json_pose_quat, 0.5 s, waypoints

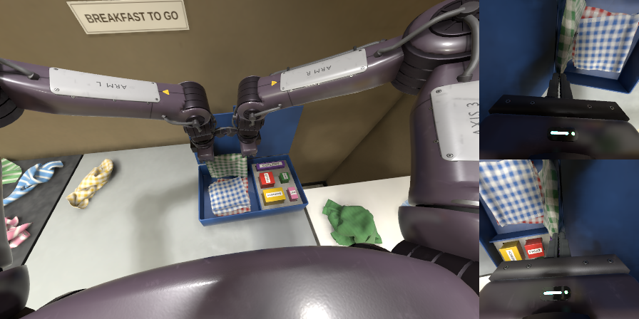R 509 -85 180, 20 1 -98, 98 2 20, 2. L 506 52 180, 20 0 -98, -98 -1 -20, 3. Base. Head -8 54. Camera 129 -11 670, 58 -8 -81, -14 -99 0
{"right": {"position": [0.509, -0.085, 0.180], "rotation": [0.070, 0.698, 0.709, 0.074], "gripper": 0.002}, "left": {"position": [0.506, 0.052, 0.180], "rotation": [0.072, -0.709, 0.698, -0.071], "gripper": 0.003}, "base": [0.000, 0.000, 0.000], "head": [-0.140, 0.941]}

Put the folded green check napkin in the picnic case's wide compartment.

{"right": {"position": [0.414, -0.084, 0.084], "rotation": [0.022, 0.702, 0.712, 0.024], "gripper": 0.000}, "left": {"position": [0.412, 0.053, 0.085], "rotation": [0.023, -0.714, 0.700, -0.021], "gripper": 0.006}}
